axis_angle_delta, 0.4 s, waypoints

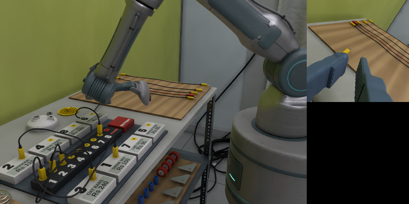R 581 -217 944, 9 -92 -38, -99 -13 9, 18. Base. Camera 395 750 1283, 2 -93 -36, -100 -2 0

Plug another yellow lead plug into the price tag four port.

position: 3.4 -6.8 -3.2; rotation: -0.08 -0.05 -1.00 16.6
base: 0.0 0.0 0.0
